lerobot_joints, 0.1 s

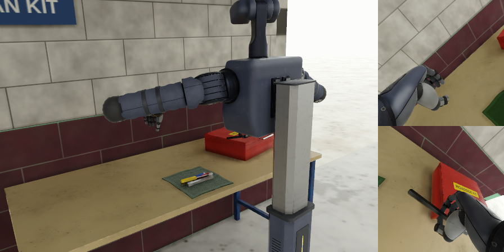R joints 14 70 -42 120 24 -62 72, 451 -354 165, 0 0 -100, 96 -28 0, 3, tips 19 34 106, 18 58 108, 6 45 63, -10 43 56, -22 42 51. L joints 74 56 -90 120 21 -51 72, 571 150 312, 36 -11 -93, -89 27 -37, 30, tips 15 -24 124, 21 -70 125, 4 -70 126, -13 -69 122, -27 -72 109. Torso joints 871. Base. Camera -714 912 697, 77 -58 -25, -61 -79 -4
{"right_j1.pos": 14.4, "right_j2.pos": 70.4, "right_j3.pos": -42.4, "right_j4.pos": 120.1, "right_j5.pos": 23.7, "right_j6.pos": -62.2, "right_j7.pos": 72.1, "right_grip.pos": 3, "right_thumb_x.pos": 18.7, "right_thumb_y.pos": 33.6, "right_thumb_z.pos": 106.4, "right_index_x.pos": 18.3, "right_index_y.pos": 58.5, "right_index_z.pos": 107.5, "right_middle_x.pos": 6.1, "right_middle_y.pos": 44.9, "right_middle_z.pos": 62.5, "right_ring_x.pos": -10.0, "right_ring_y.pos": 43.0, "right_ring_z.pos": 55.7, "right_little_x.pos": -21.7, "right_little_y.pos": 41.5, "right_little_z.pos": 50.7, "left_j1.pos": 73.9, "left_j2.pos": 55.5, "left_j3.pos": -89.7, "left_j4.pos": 119.5, "left_j5.pos": 20.6, "left_j6.pos": -50.7, "left_j7.pos": 71.8, "left_grip.pos": 31, "left_thumb_x.pos": 14.9, "left_thumb_y.pos": -24.4, "left_thumb_z.pos": 124.4, "left_index_x.pos": 21.1, "left_index_y.pos": -69.5, "left_index_z.pos": 125.2, "left_middle_x.pos": 3.9, "left_middle_y.pos": -69.5, "left_middle_z.pos": 125.5, "left_ring_x.pos": -12.7, "left_ring_y.pos": -69.3, "left_ring_z.pos": 122.0, "left_little_x.pos": -27.4, "left_little_y.pos": -71.9, "left_little_z.pos": 109.1, "t1.pos": 871.4, "forward.pos": 0.0, "left.pos": 0.0, "turn_left.pos": 0.0}

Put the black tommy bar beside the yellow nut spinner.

{"right_j1.pos": 15.6, "right_j2.pos": 66.0, "right_j3.pos": -43.3, "right_j4.pos": 121.9, "right_j5.pos": 21.3, "right_j6.pos": -66.9, "right_j7.pos": 71.7, "right_grip.pos": 0, "right_thumb_x.pos": 19.6, "right_thumb_y.pos": 40.6, "right_thumb_z.pos": 103.3, "right_index_x.pos": 19.3, "right_index_y.pos": 52.1, "right_index_z.pos": 104.2, "right_middle_x.pos": 6.1, "right_middle_y.pos": 44.9, "right_middle_z.pos": 62.4, "right_ring_x.pos": -10.2, "right_ring_y.pos": 43.3, "right_ring_z.pos": 55.5, "right_little_x.pos": -21.0, "right_little_y.pos": 40.6, "right_little_z.pos": 51.3, "left_j1.pos": 72.5, "left_j2.pos": 57.8, "left_j3.pos": -90.3, "left_j4.pos": 121.2, "left_j5.pos": 20.2, "left_j6.pos": -50.7, "left_j7.pos": 71.7, "left_grip.pos": 32, "left_thumb_x.pos": 15.1, "left_thumb_y.pos": -23.8, "left_thumb_z.pos": 124.4, "left_index_x.pos": 21.0, "left_index_y.pos": -69.6, "left_index_z.pos": 125.2, "left_middle_x.pos": 3.9, "left_middle_y.pos": -69.8, "left_middle_z.pos": 125.5, "left_ring_x.pos": -12.7, "left_ring_y.pos": -69.4, "left_ring_z.pos": 122.0, "left_little_x.pos": -27.4, "left_little_y.pos": -72.0, "left_little_z.pos": 109.1, "t1.pos": 871.5, "forward.pos": 0.0, "left.pos": 0.0, "turn_left.pos": 0.0}
